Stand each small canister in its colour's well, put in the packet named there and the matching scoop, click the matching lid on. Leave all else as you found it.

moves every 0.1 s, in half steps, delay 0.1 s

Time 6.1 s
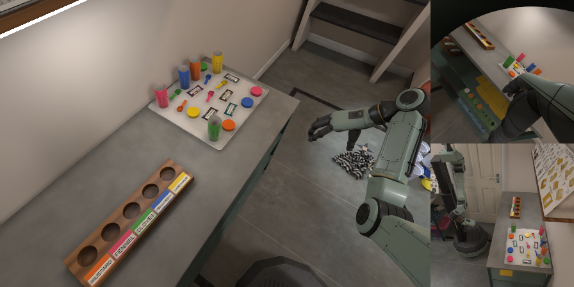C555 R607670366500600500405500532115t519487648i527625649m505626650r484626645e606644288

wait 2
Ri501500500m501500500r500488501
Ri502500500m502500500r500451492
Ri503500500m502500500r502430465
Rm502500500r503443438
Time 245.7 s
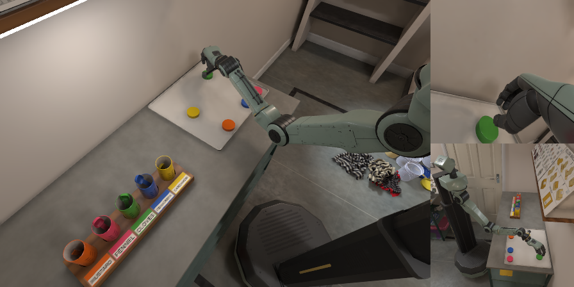C555 R492689495484589542468455583025t520534649i531578650m508578650r486549580e566671380

R500496503471494489500t500489500i500511500m500511500
R500498503471494489500t500489500i500511500m500511500
R501498506471496489500t500489500i500511500m500511500
R499498504471496489500t500489500i500511500m500510500
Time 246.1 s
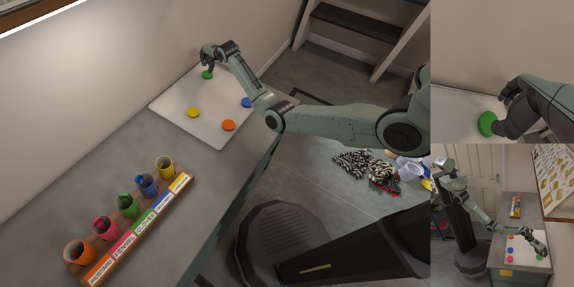C555 R492689495492597521462477589053t520521649i531592650m508593650r486549580e562662389

R499498504473496490500i500507500
R499500504477496491500
R500498503483496493500
hold
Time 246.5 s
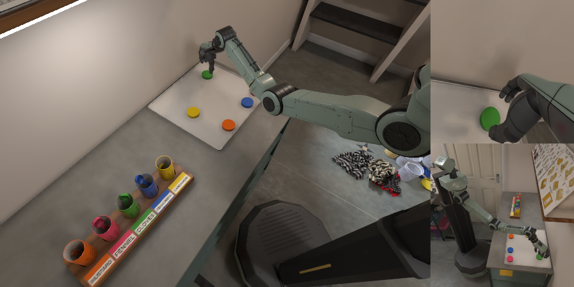C555 R492689495498600504458496591070t519512649i531601650m508600650r486549580e558649398

hold
hold
hold
R500510500
R500522500
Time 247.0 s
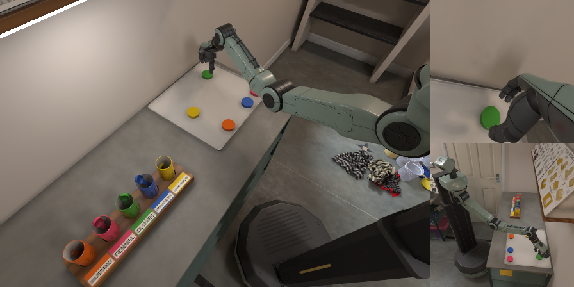C555 R492689495500600500458500591070t519512649i531601650m508601650r486549580e558646400

R500534500
R501542498498502499500
R501540498
R500530500
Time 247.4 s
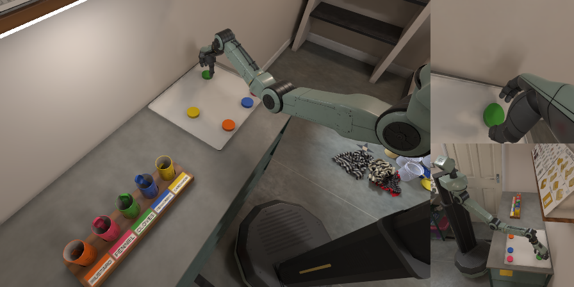C555 R492694495500600500458500591070t519512649i531601650m508601650r486549580e558647399

R500520500
R500512500
hold
hold
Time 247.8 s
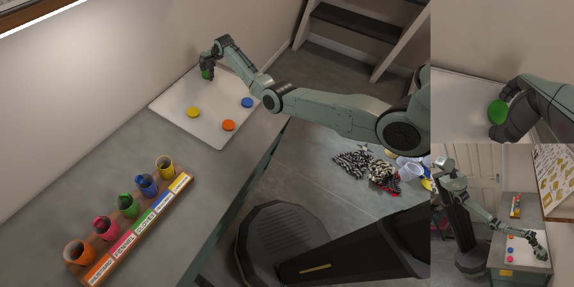C555 R492701495500600499458501591070t519512649i531601650m508601650r486549580e558647399

hold
Rt500506500i500497500m500496500
Rt500507500i500496500m500495500
Ri500496500m500495500
Rt500504500i500495500m500494500
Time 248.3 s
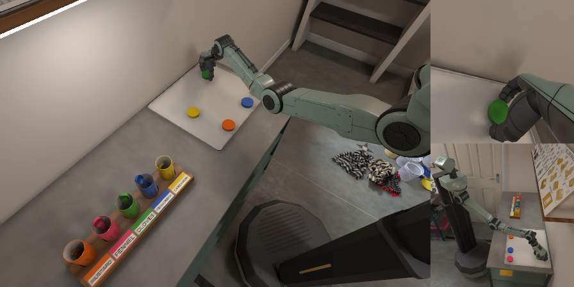C555 R492701495500600500458500591063t520516649i531599650m508597650r486549580e558647399

Rt500503500i500495500m500494500
Rt500503500i500495500m500494500
Rt500499500i500495500m500500499
Rt500508499i500496499m500495498r500500499
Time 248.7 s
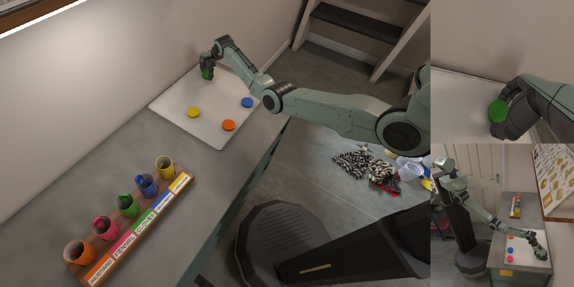C555 R492701495500600500458500591056t520518649i531593650m508592651r486549580e558647399

Rt502527495i499489498m499488496r500500496
Rt504543488i498481496m499480494
R500492497t504546486i498479495m499479493r500500496
R497476493t504546486i498477495m500477493r500500497
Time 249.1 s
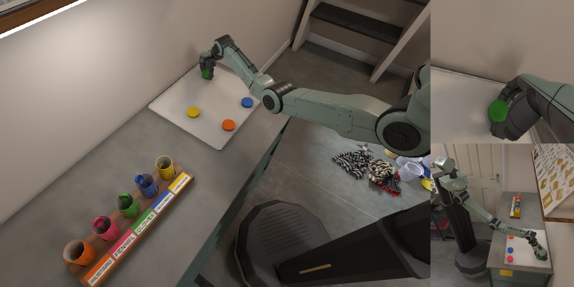C555 R492701495500600500458500591052t520520648i531592650m508591649r486549577e558647399

R492460477502498501500i498476495r500500497
R486450455502496501500r500500497
R480446436502494501500t504546485i497477495r500501497
R471446417503492500500
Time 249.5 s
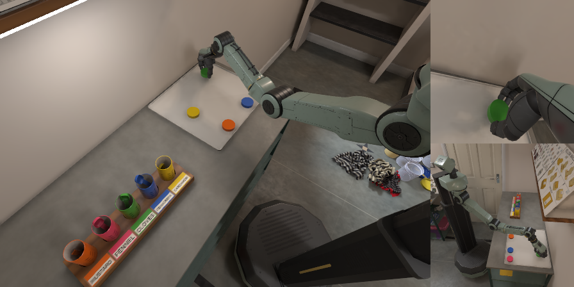C555 R490693490499600501457499590051t520520649i532591650m508590649r487549573e558652395

R467450402503490500500r500501497
R464452390502490501500
R461456383500490500500r500501497
R459460379500490500500
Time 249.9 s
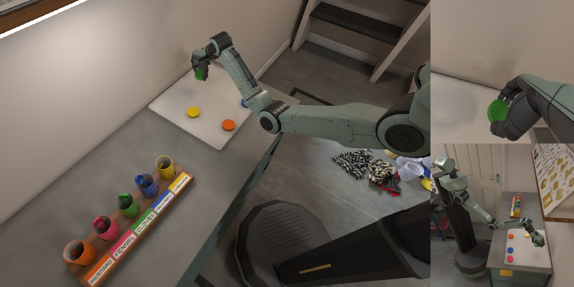C555 R483681469498600504451495587051t520520649i531591650m508590649r486550569e556661385

R457464378500490500500
R457468378502490501500
R457470378502488501500
R459472376500488500500
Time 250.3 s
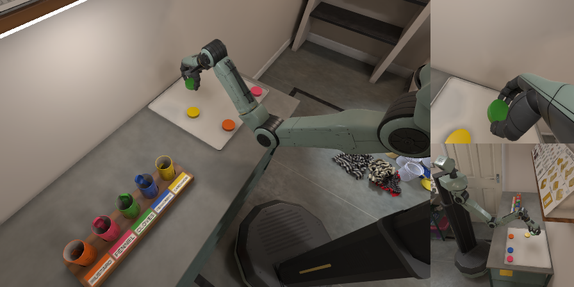C555 R474673443496600506445492583051t520520649i531591650m508590649r486551568e552667372

R459472376500490500500
R458476374502490501500
R458476374502490501500
R457476375500490503500
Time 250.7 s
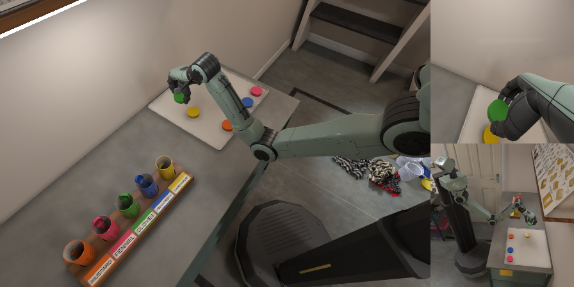C555 R466667419494600508439490579051t520520649i531591650m508590649r486551568e547670359

R457478375500488503500
R457480375502488501500
R459480376502490501500
R459482376502490501500
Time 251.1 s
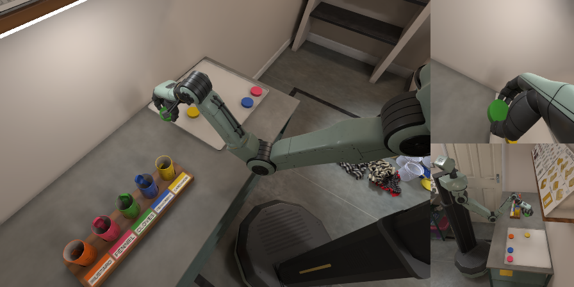C555 R456662388491599510433487573051t520520649i531591650m508590649r486551568e542670346

R459484376500490503500
R459488376500490503500
R460494375502490504500
R460498375502488504500
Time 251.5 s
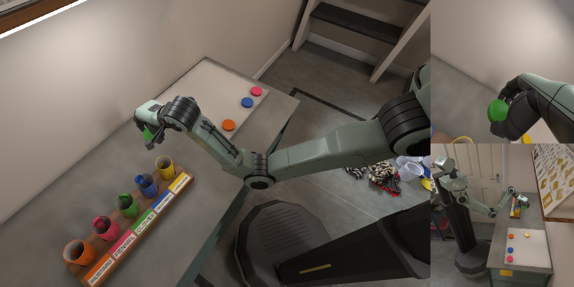C555 R446658360489599511428485568051t520520649i531591650m508590649r486551568e537668332

R459502376503488502500
R460506385500490503500
R466510394500492503500
R475506422500494503500
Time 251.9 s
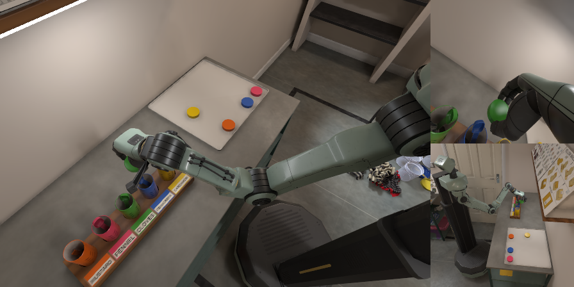C555 R437659333486598512423482561051t520520649i531591650m508590649r486551568e535666319

R485504452
R494502478499498502500
hold
hold
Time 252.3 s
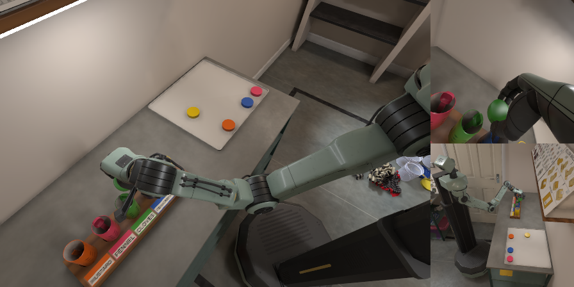C555 R433660321485598512422481559051t520520649i531591650m508590649r486551568e534664312

R500502497494500498500
R496504492489500495500
R494506488483500490500
R495510484478498486500
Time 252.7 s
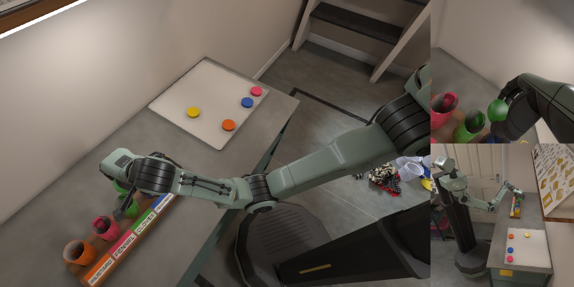C555 R433661320486599508421484560051t520520649i531591650m508590649r486551568e533663313

R493510483477498488500
R493510483477500488500
R496512482478500486500
R493512485481498489500
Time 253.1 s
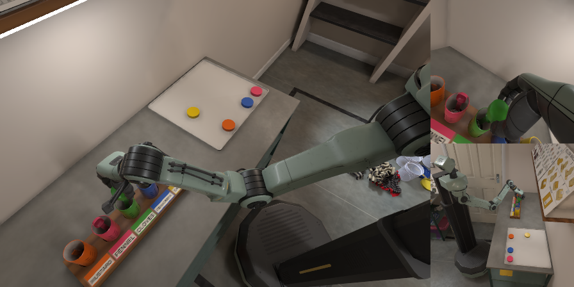C555 R432663315496599491420503560051t520520649i531591650m508590649r486551568e528658315

R496518492486498492500
R498520496492500497500
R500520497
R502518497
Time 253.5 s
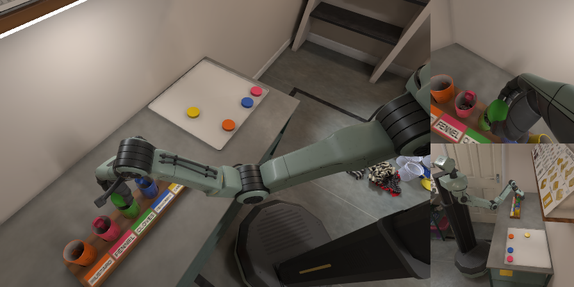C555 R431667312503598480420514559051t520520649i531591650m508590649r486551568e527656317

R502514497
R501510496
R500506493
R503504490m500478494r500501500
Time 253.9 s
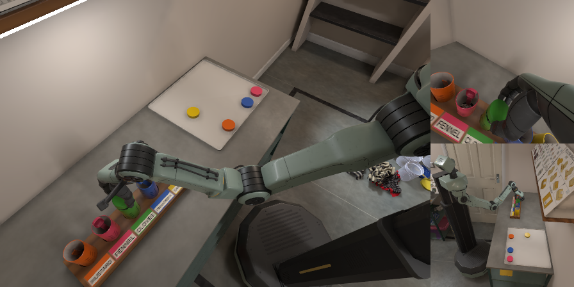C555 R431670311503598480420514559051t520520649i531591650m508590649r486551568e528658317

R501502488504500501500
R501500488509500501500
R501502491515500503500
R502506494520500502500
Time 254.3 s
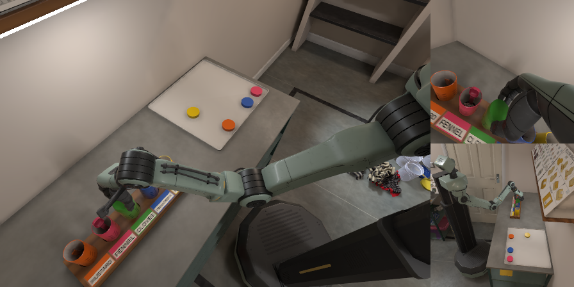C555 R431671309502599483420512559051t520520649i531591650m508591650r486552567e528658315

R502506494520500502500
R501508498516500502500
R500512503510500500500
R498518506
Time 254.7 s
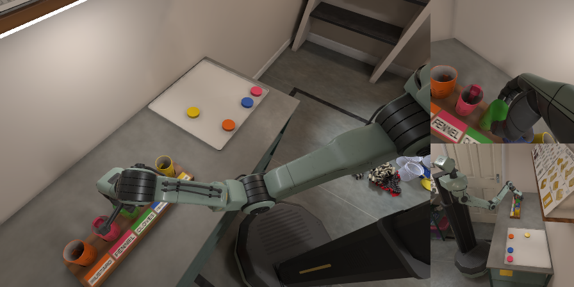C555 R431672309500600497420502560051t520520649i532591650m508591650r486552568e530659311

R499522504
R502526501
R502534501
R499536502m499477492
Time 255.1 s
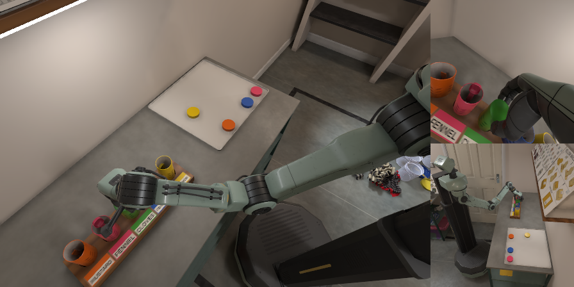C555 R431674309500600499420501560051t520520649i532591650m508591650r486552568e531660311

R499526502
R500514500
R500504500
R502496501
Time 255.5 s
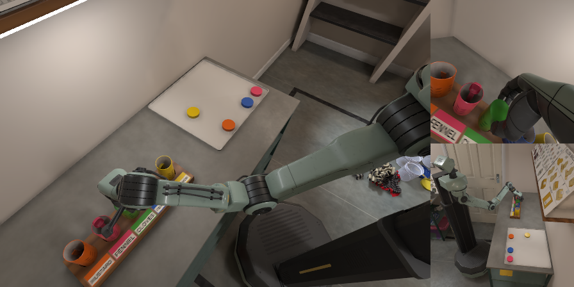C555 R431674309500600499420501560051t519520649i531591650m508590649r486552568e531660311

R502494501
hold
R500498500
hold
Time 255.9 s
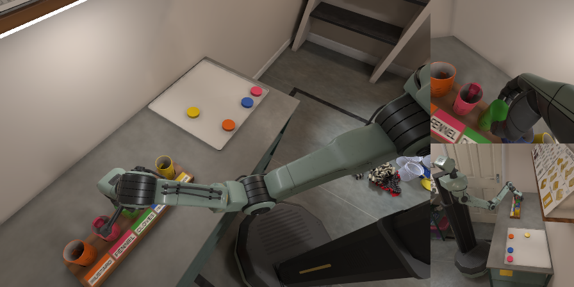C555 R431674310501600499420501560051t520520649i531591650m508590649r486552568e530660311

hold
hold
Rt502524495i499488498m500488497
Rt500499500i500499500m500499500
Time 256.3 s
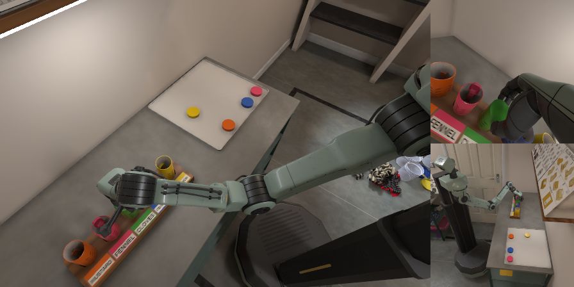C555 R431674309501600499420501560051t520520649i531591650m508590649r486552568e530659311

Ri500501500m500501500
hold
Rt500501500i500501500m500501500
Ri500501500m500501500
Rt500497500i500505500m500505500r500500501
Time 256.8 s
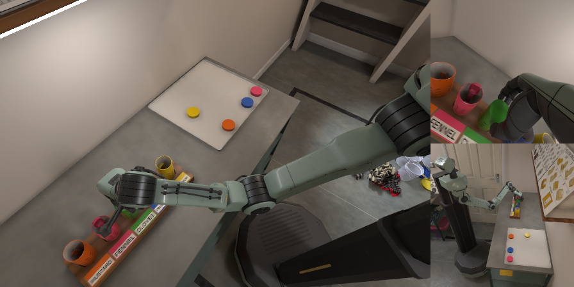C555 R431674309501600499420501560056t520517649i532593650m508592650r486552568e530659311

Rt500493500i499509500m500509500r500498505
Rt500494500r500497508
Rt500498500i499503500m500503500r500497508
Rt500501500i500499500m500499500r500499506
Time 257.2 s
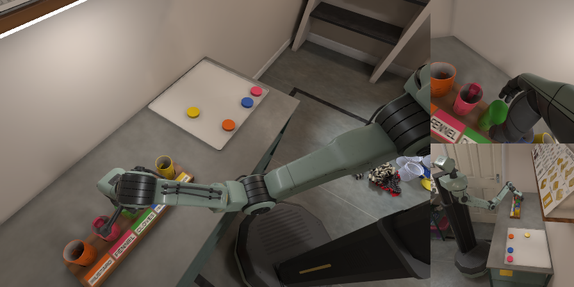C555 R431674309501600499420501560070t519511649i531601650m508600650r487549572e530659311

Rt500502500i500498500r500500504
hold
hold
R502482501t500498500i500502500m500502500
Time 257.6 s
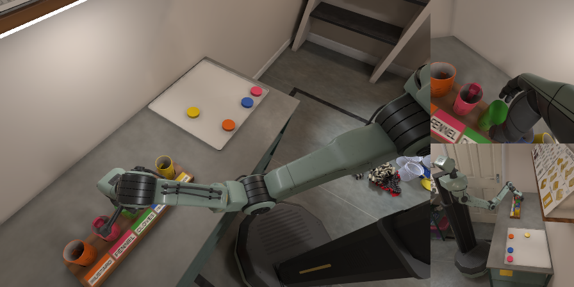C555 R431674309501600499420501560068t519513649i531600650m508599650r486548579e530659311

R505466506
R520456524499506504500
R537456544500510507500
R558472569500514510500
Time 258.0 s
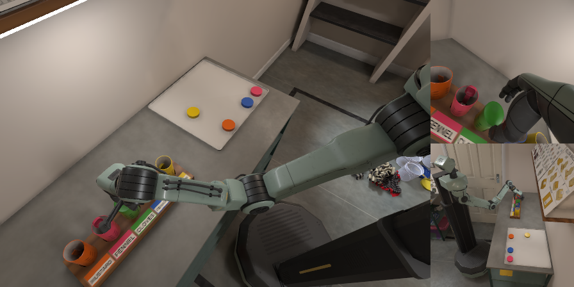C555 R432669311500600499420501561071t519511649i531601650m508601650r486548579e530659311

R575490591500520510500
R584502603500522510500
R585508601500522510500
R585512601501522508500
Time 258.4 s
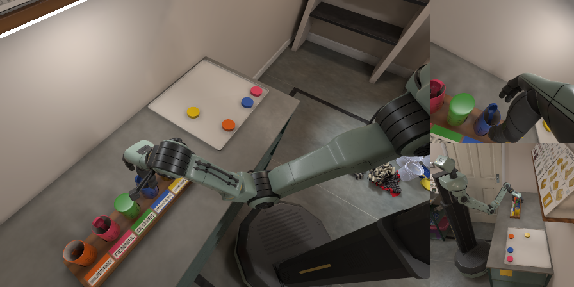C555 R448664330490599499430494572071t519511649i531601650m508601650r486548579e539669319

R585514601503522507500
R585516601501522506500
R584516603502522504500
R584518603503522502500
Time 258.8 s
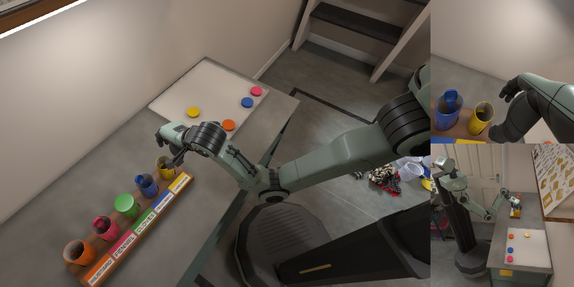C555 R466666352483598501444489582071t519511649i531601650m508601650r486548579e552680328

R582518601503522502500
R582518601504524501500
R582518601504524498500
R581518600502522497500
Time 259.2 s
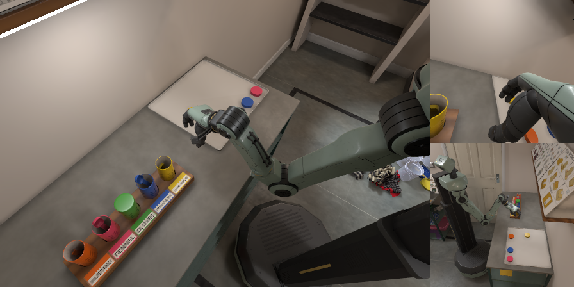C555 R484670375481598506459486590071t519511649i531601650m508601650r486548579e564686336

R582520601501522496500
R582520601500522493500
R581518600500522493500
R579518602499524492500
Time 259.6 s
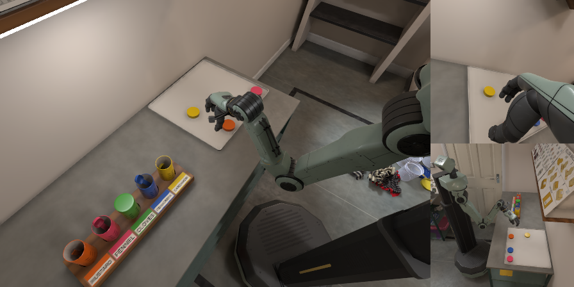C555 R503674397485598509473487596071t519511649i531601650m508601650r486548579e573689343

R579520602497524490500
R579520602496522492500
R579522602494522491500
R579522602493522490500
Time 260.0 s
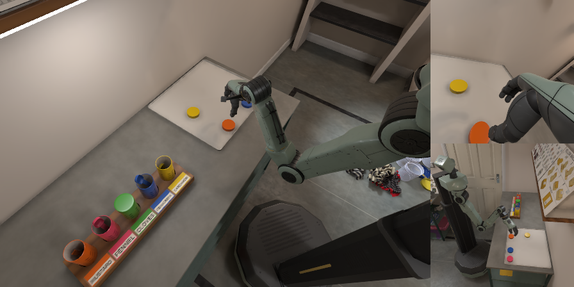C555 R521678420491599508489492599071t519511649i531601650m508601650r486548579e577689351

R576524599494522491500
R567528585493518493500
R551528566495514494500
R532526541498510496500
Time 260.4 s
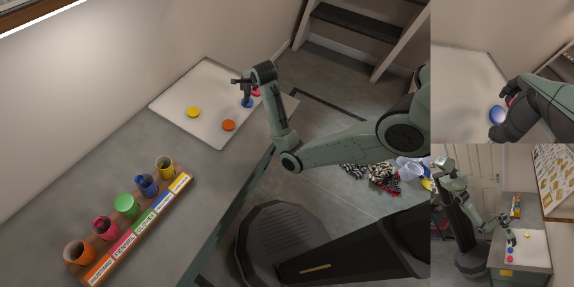C555 R537684440498600501504499600071t519511649i531601650m508601650r486548579e580687361

R514524518
R505516506501502498500
hold
hold
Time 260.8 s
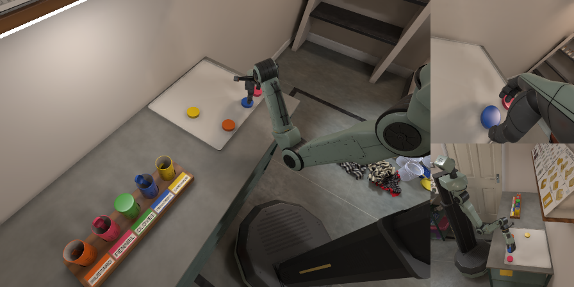C555 R542689446500600500509500600071t519511649i531601650m508601650r486548579e582687362

hold
R500510500
R500520500
R500532500
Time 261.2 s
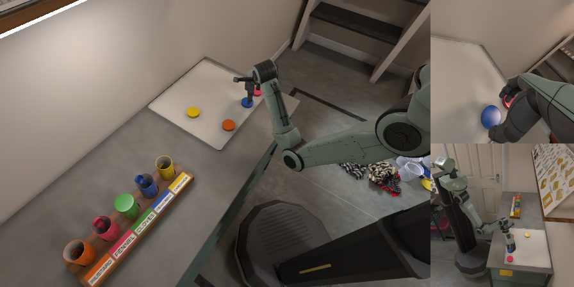C555 R542690446500600500509500600071t519511649i531601650m508601650r486548579e582687362

R499540502
R500540500
R500532500
R500520500
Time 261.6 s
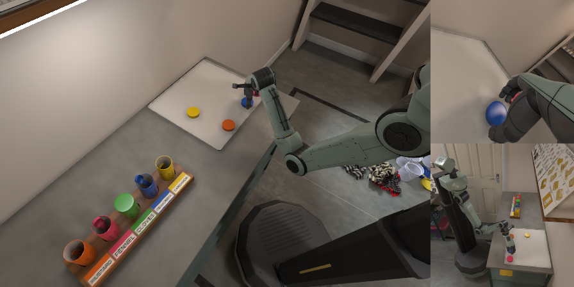C555 R542699446500600500509500600071t519511649i531601650m508601650r486548579e585689358

R500512500
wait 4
Rt500502500i500498500m500498500
Rt500505500i500495500m500495500
Ri500495500
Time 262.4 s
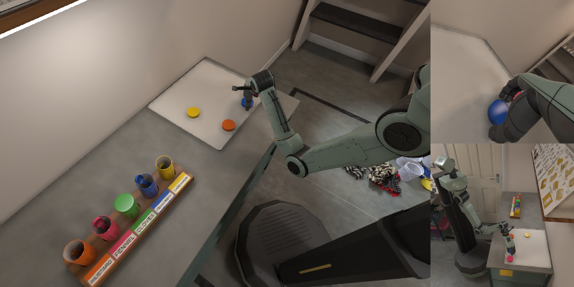C555 R542701446500600500509500600071t519511649i531601650m508601650r486548579e586690357

Rt500504500i500495500m500495500
Rt500504500i500495500m500495500
Rt500504500i500495500m500495500
Rt500504500i500495500m500495500
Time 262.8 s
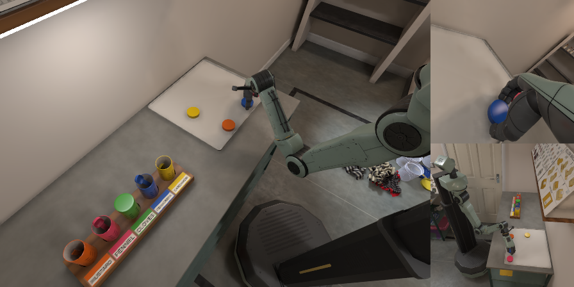C555 R542701446500600500509500600058t520517649i531594650m508594650r486548579e586690357

Rt500501500i500499500m500499500
Rt501517498i499493499m500493498r500500499
Rt503535492i498485497m500485495r500500496
Rt504546486i498478495m500479493
Rt504544487r500500496
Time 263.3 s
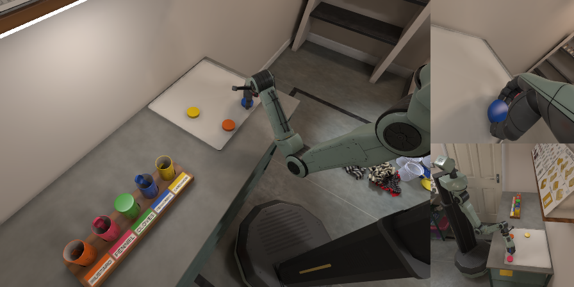C555 R542701446500600500509500600053t520519649i531592650m508591650r486549578e586690357

Rt504545486i498475494m499477493r500500497
Rr500500497
Rr500501497
hold
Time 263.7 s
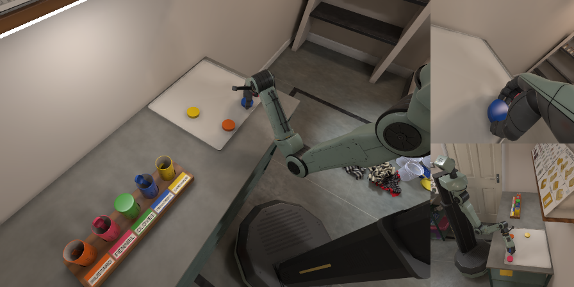C555 R542701446500600500509500600052t520520649i531591650m508591649r487549573e586690357

R500490500r500501497e501490498
R500474500e501474498
R500460500r500501497e500462500
R500454500e500458500
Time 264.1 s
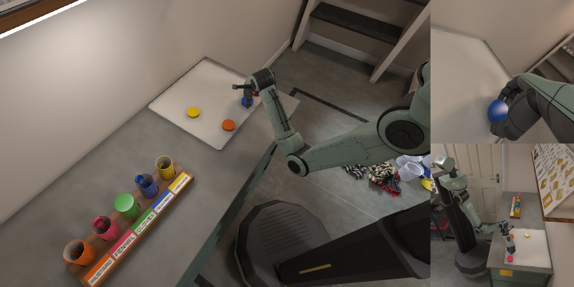C555 R542698446500600500509500600052t520520649i531591650m508590649r486550569e586687357

R500456500e500458500
R500468500e502464497
R500484500e502480497
hold
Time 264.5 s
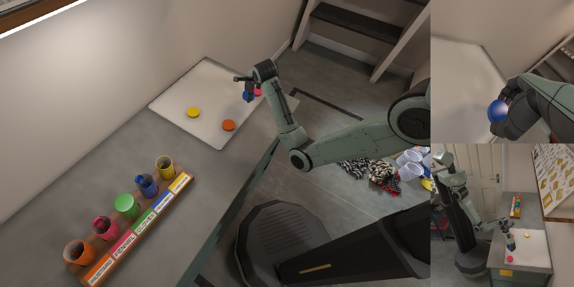C555 R542689446500600500509500600052t520520649i531591650m508590649r486551568e586678357

hold
hold
hold
R486494482502496501500
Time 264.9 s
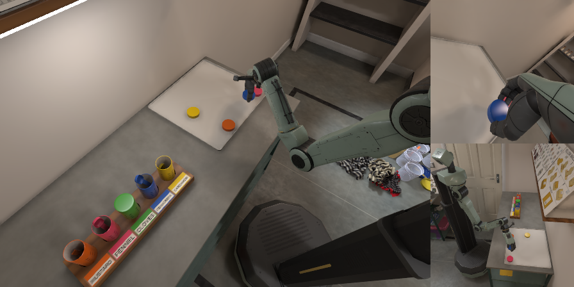C555 R542688446500600500509500600052t520520649i531591650m508590649r486551568e586677357

R467488461502490501500
R445480436503484500500
R425472416503478500500t503546485r500501500
R418470406504474501500
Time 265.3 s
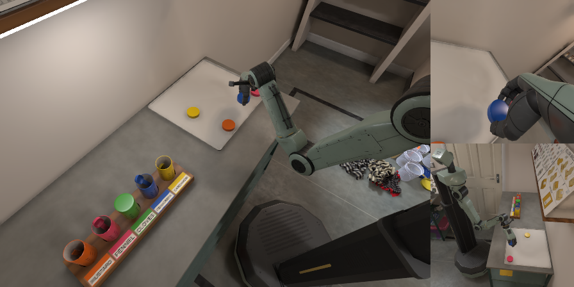C555 R533685436500600502500498600052t520520649i531591650m507590649r486551568e585678353

R414470403504474501500
R415470402503474500500
R414470403502474501500
R414470403503474502500
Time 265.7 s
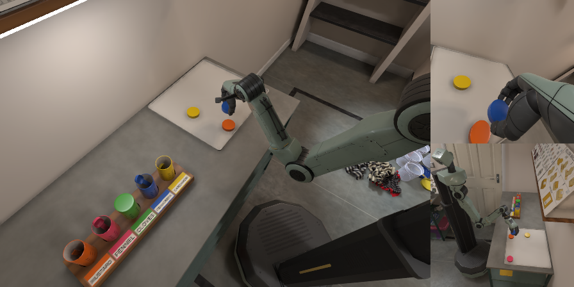C555 R514678414499600507480493598051t519520649i531591650m508591649r486552568e580678346

R415470402503472502500
R415470402503472502500
R414468403500474503500
R414470403500474503500
